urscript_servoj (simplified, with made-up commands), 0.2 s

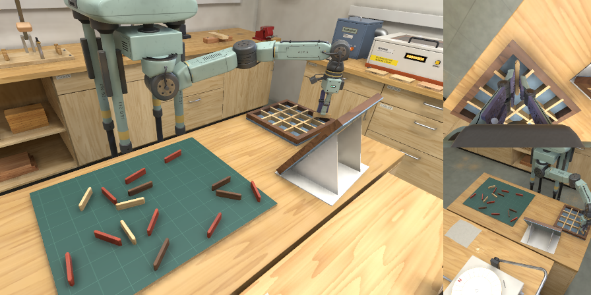R joints -80 104 93 49 -103 -97 -14, 604 552 77, 0 -1 -100, 71 -71 1, 7. Torso joints 615. Base. Camera 1146 -441 548, -65 53 -55, 61 79 4
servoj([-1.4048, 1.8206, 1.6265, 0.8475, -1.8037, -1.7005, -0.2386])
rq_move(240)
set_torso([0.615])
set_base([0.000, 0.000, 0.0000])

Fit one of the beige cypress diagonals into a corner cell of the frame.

servoj([-1.3885, 1.8074, 1.6338, 0.8080, -1.7839, -1.6878, -0.2386])
rq_move(254)
